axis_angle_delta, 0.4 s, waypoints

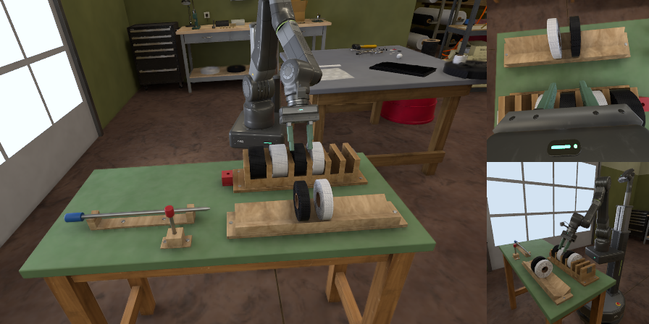R 557 215 160, 50 13 -86, 26 -97 0, 45. Base. Camera 1356 231 580, -83 -21 -51, -21 98 -5

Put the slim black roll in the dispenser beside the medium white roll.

position: 13.1 0.5 -0.1; rotation: 0.21 -0.98 -0.04 5.8
base: 0.0 0.0 0.0
